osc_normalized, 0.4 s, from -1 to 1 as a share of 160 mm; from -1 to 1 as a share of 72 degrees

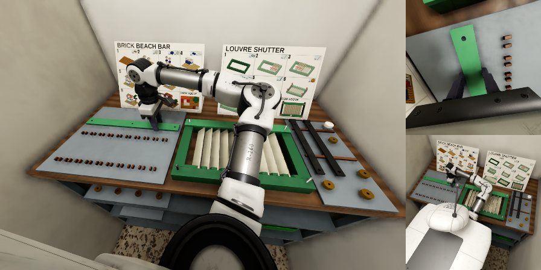R 640 307 844, 1 0 -100, -99 -11 -1, 39. Base. Camera 249 18 1240, 68 16 -72, 22 -97 0

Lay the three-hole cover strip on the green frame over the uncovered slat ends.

[-0.012, -0.029, 0.346, 0.000, 0.000, 0.000, 0.46, 0.000, 0.000, 0.000]
